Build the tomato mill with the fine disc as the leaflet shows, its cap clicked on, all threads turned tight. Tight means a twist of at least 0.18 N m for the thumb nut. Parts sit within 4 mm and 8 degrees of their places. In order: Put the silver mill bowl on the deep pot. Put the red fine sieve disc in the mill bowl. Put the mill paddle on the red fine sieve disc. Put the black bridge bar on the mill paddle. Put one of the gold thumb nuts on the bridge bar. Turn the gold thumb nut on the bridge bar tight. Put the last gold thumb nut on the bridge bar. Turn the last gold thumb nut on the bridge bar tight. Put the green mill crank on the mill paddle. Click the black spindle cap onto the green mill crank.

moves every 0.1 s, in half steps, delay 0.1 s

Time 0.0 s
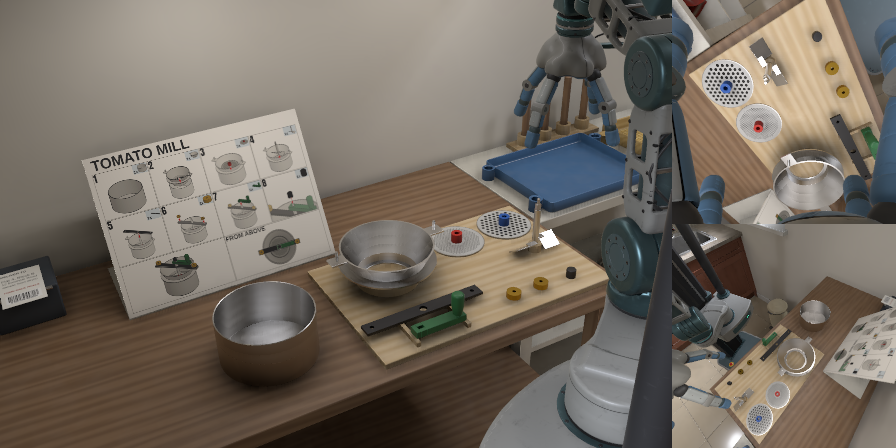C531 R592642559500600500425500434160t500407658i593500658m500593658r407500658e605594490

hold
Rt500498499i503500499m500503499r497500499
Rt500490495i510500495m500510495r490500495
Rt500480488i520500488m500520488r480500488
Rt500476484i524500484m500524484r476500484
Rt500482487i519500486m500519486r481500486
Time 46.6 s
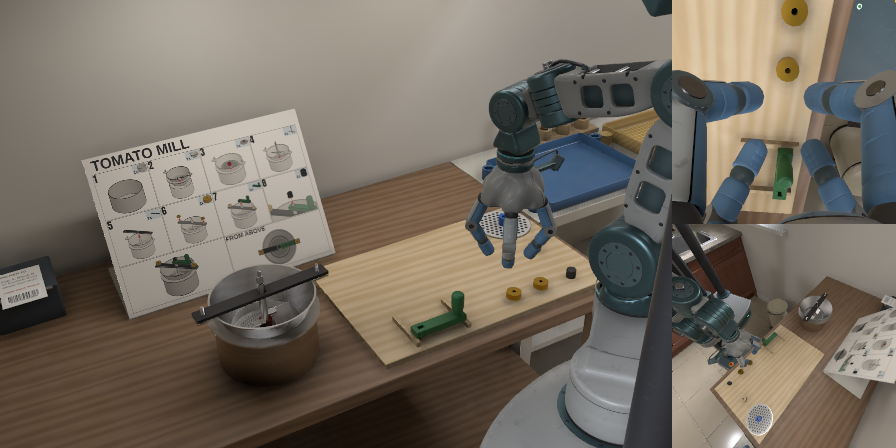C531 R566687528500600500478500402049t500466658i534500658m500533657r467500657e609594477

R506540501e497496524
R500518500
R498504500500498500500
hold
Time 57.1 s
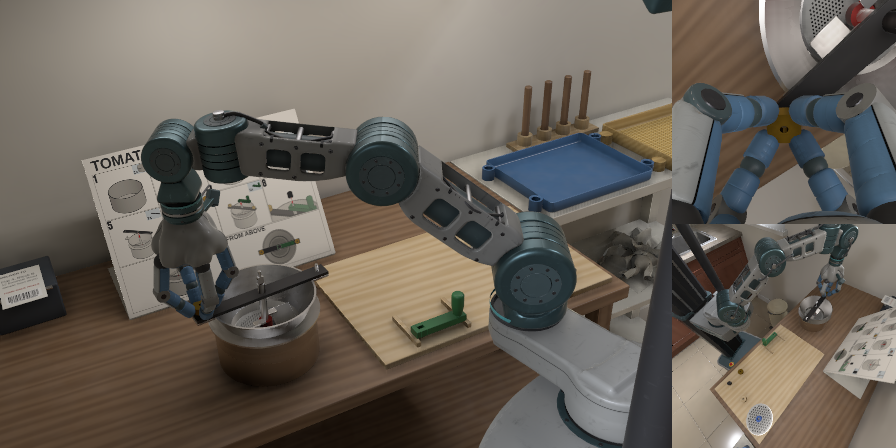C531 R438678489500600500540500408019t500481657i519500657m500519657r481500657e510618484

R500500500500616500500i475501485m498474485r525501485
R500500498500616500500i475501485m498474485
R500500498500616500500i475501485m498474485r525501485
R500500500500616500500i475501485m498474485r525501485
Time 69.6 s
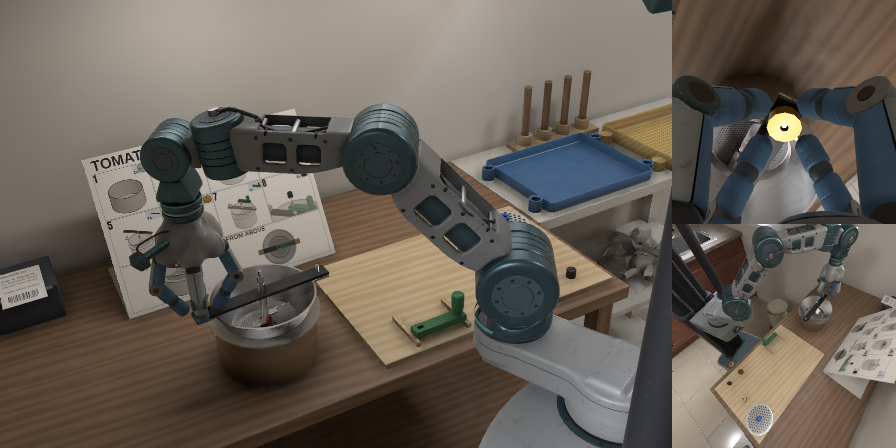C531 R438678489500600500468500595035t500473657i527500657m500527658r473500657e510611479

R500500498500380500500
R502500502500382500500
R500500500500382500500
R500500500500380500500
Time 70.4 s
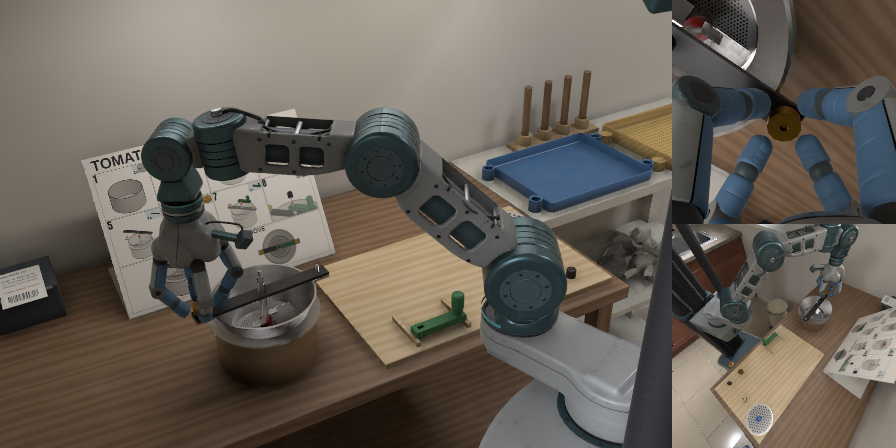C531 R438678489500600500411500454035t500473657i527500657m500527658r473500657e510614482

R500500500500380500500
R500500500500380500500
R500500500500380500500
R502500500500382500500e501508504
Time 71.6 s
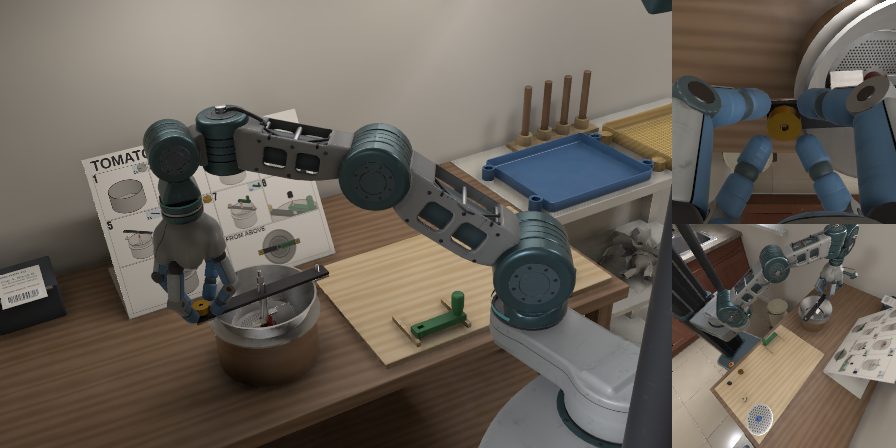C531 R438678489500600500596500471035t500473657i527500657m500527658r473500657e508622488

R500500500
hold
Rt500504501i495500500m500495500r504500501
hold
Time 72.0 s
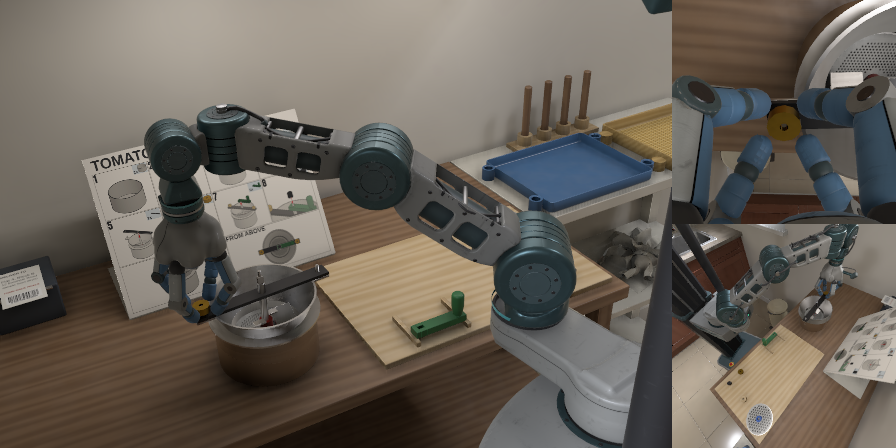C531 R438677489499600500596501471035t500473657i527500657m500527658r473500657e508622488

Rt500504500i495500500m500495500r504500500
Rt500506500i495500500m500495500r506500500
Rt500506500i495500500m500495500r506500500
Rt500503500i495500500m500497500r505500500
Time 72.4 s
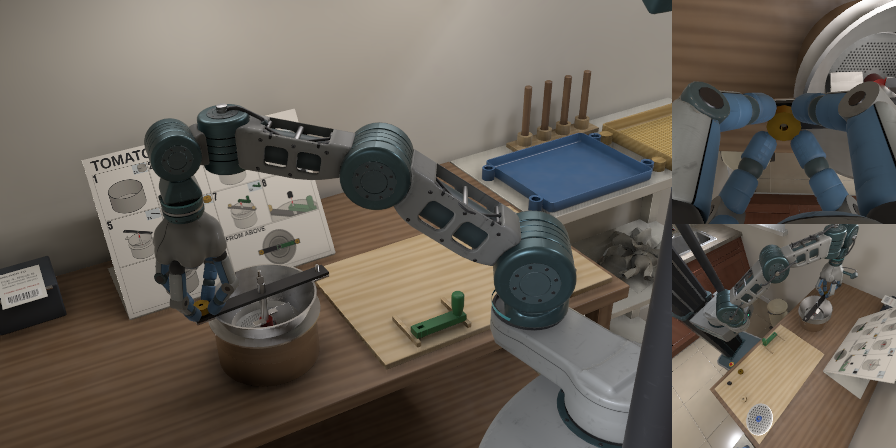C531 R438677489499600500596501471023t500479658i521500658m500521658r478500658e508622488

Rt500504498i495500498m500494498r505500498
Rt500510494i485500492m500484492r515500492
Rt500517490i476500485m500475485r524500485
Rt500518490i474500484m500473483r526500484
R500500500500520500500
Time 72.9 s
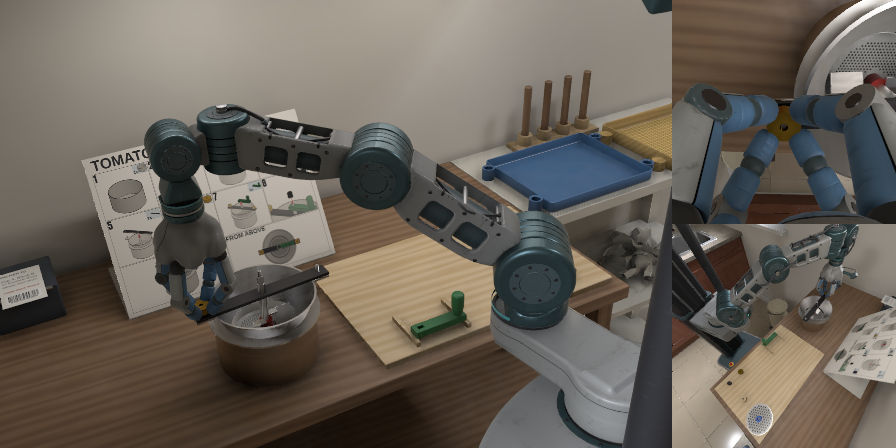C531 R438678489500600500596500471019t500481657i519500657m500519658r481500657e508622488

R500498500500564500500m500474484
R500498500500600500500e510492482
R500498500500614500500e511472468
R500498498500616500500e506468475
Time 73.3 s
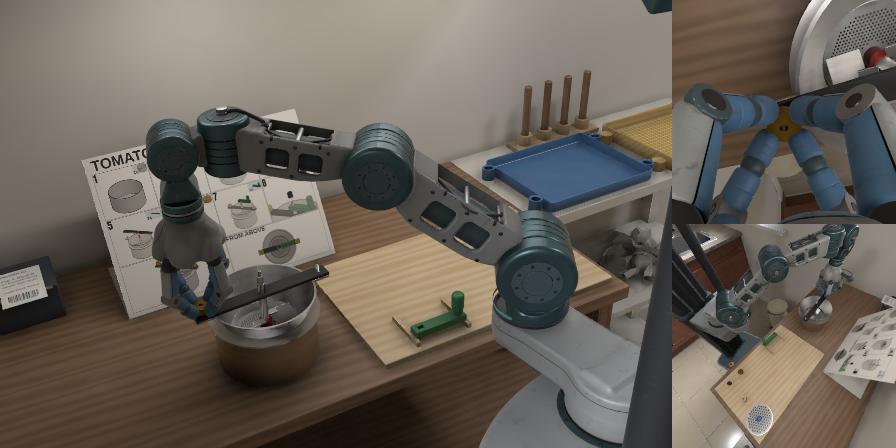C531 R438678489500600500577500436019t500481657i519500657m500519657r481500657e509621486

R500500500500616500500
R502498502500616500500
R502498500500616500500
R500500498500616500500
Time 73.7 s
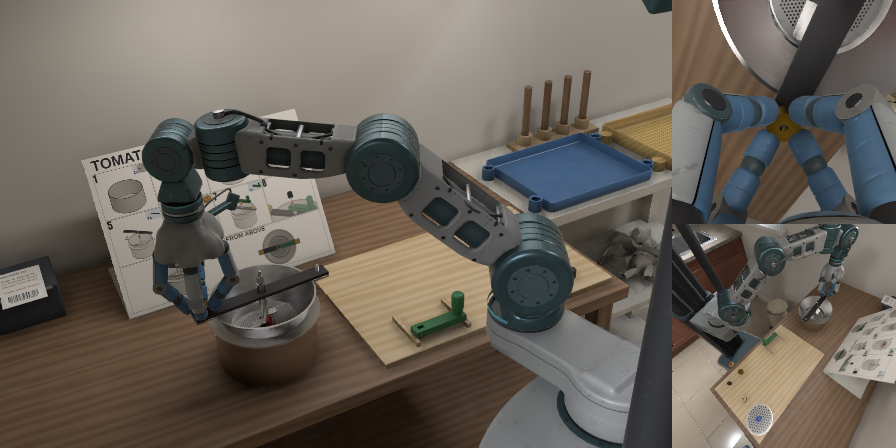C531 R438678489500600500504500400019t500481657i519500657m500519657r481500657e510616483

R500498498500616500500
R500498500500616500500
R500498500500616500500
R500498500500616500500
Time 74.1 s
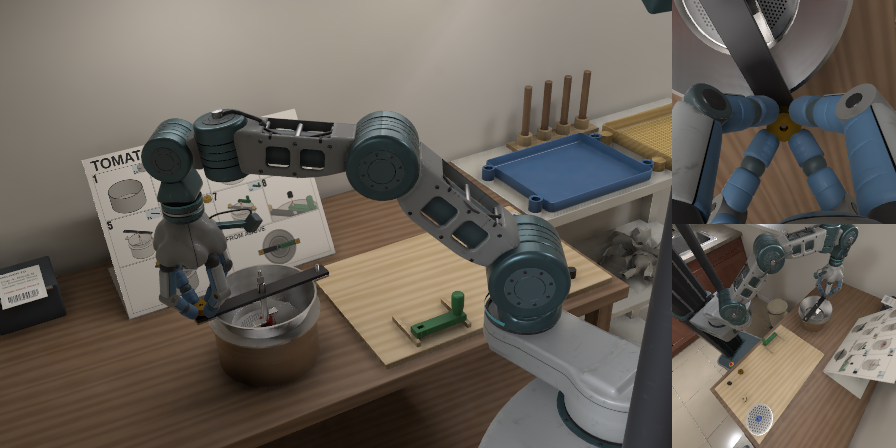C531 R438678489500600500428500430019t500481657i519500657m500519657r481500657e510615482

R500500500500616500500
R500498498500616500500
R500498498500616500500
R500498500500616500500
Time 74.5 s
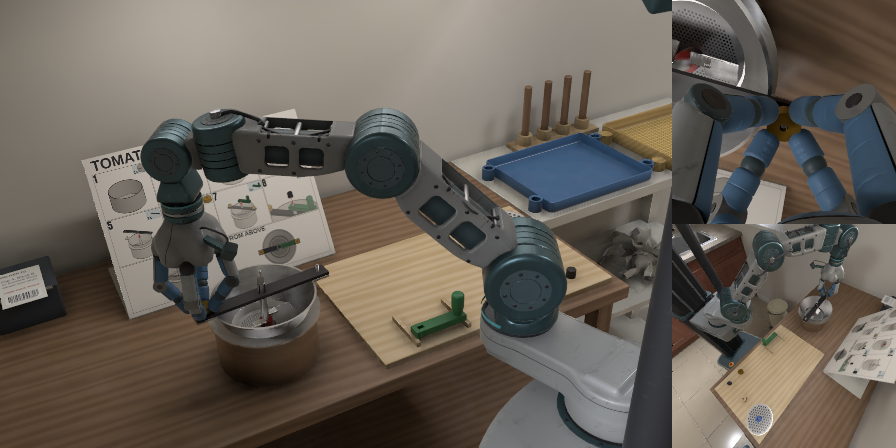C531 R438678489500600500400500507019t500481657i519500657m500519657r481500657e510613481

R500498500500618500500
R500498500500618500500
R500498500500616502500
R500498500500616502500
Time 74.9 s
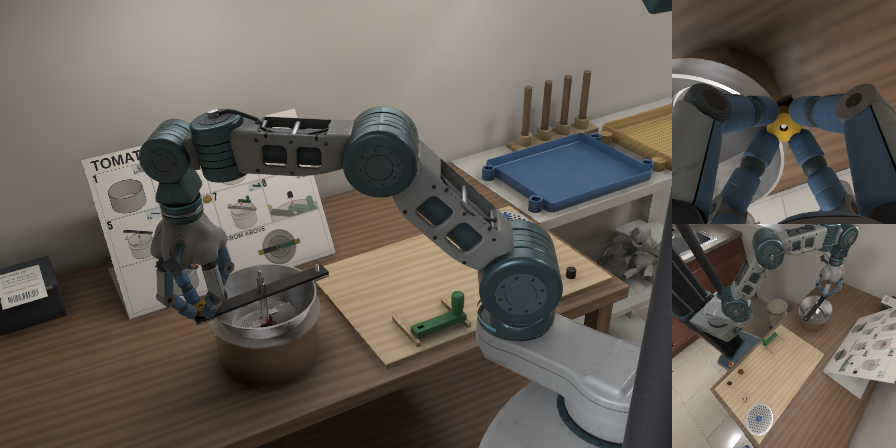C531 R438678489500600500438500579019t500481657i519500657m500519657r481500657e510612480

R502498500500616500500
R502498500500616500500
R502498500500616500500
R502498500500616500500
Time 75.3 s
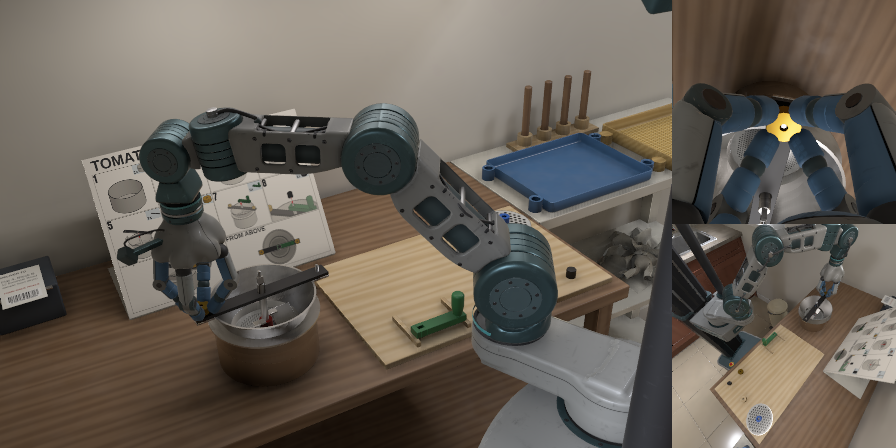C531 R438678489500600500517500599019t500481657i519500657m500519657r481500657e510611478

R500498500500616500500
R500498500500602500500
R500498500500570500500
R500498500500538500500
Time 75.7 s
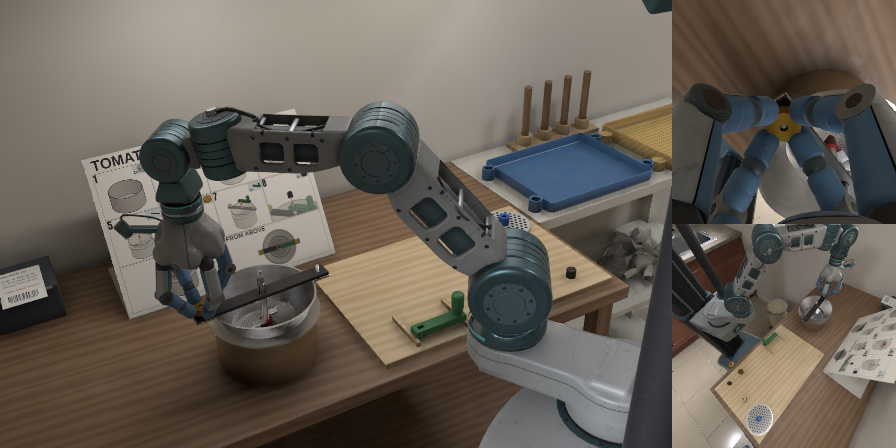C531 R438678489500600500583500556019t500481657i519500657m500519657r481500657e509609477

R500498500500516500500t500516492
hold
hold
Rt500513494i479500489m500478488r521500489
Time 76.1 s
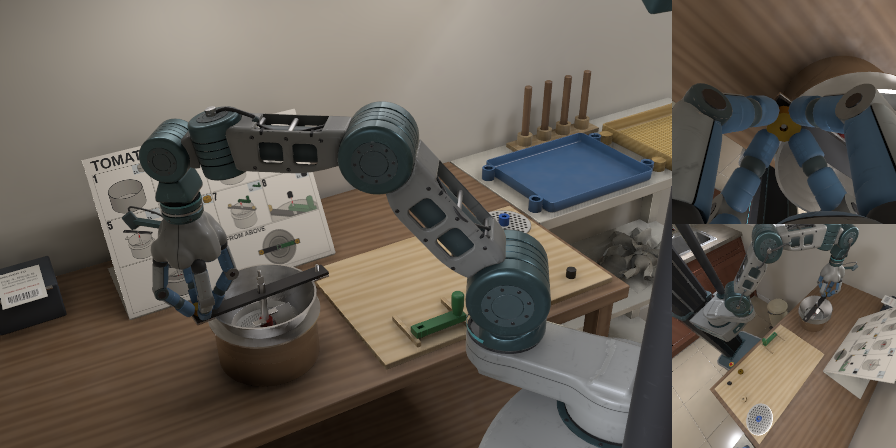C531 R438678489500600500591500541019t500481657i519500657m500519657r481500657e509609476

R502498498500498500500t500505498i492500496m500491496r508500496
R502498498500496500500t500499500i501500500m500501500r499500500
R500498500500486500500t500497500i503500500m500503500r497500500
R500500500500448500500t500496500i504500500m500505500r496500500
R500500500500410500500t500494500i506500500m500506500r494500500
